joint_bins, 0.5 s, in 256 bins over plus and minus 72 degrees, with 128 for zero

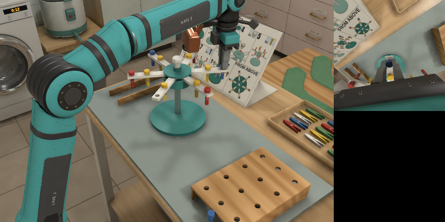R joints -24 14 73 0 93 -155, 734 297 231, 0 0 -100, -2 -100 0, 17. Camera 297 -625 807, 20 77 -61, 96 -27 -3

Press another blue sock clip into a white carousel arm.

128 128 131 128 126 128 1
